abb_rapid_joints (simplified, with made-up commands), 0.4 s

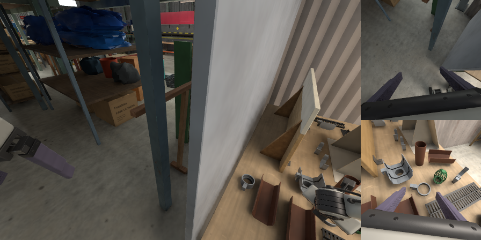R joints 74 79 -118 106 30 -69 130, 370 -586 66, 20 -61 -77, -95 -30 -2, 102. L joints 145 69 -118 131 -78 86 -122, 388 279 391, 34 0 -94, 0 -100 0, 128. Torso joints 387. Base. Camera 159 -10 657, 83 -9 -54, -11 -99 0
T_ROB_R: MoveAbsJ [74.3,78.9,-117.8,106.2,30.3,-69.3,129.6], v10, fine, tool0;
T_ROB_R: g_MoveTo 102.0;
T_ROB_L: MoveAbsJ [144.8,69.1,-118.0,130.8,-77.8,86.0,-121.7], v10, fine, tool0;
T_ROB_L: g_MoveTo 128.0;
Set_torso [387.4];
Set_base [0.0,0.0,0.0];

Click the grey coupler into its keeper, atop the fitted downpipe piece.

T_ROB_R: MoveAbsJ [75.1,79.7,-117.2,107.2,31.2,-70.2,127.4], v20, fine, tool0;
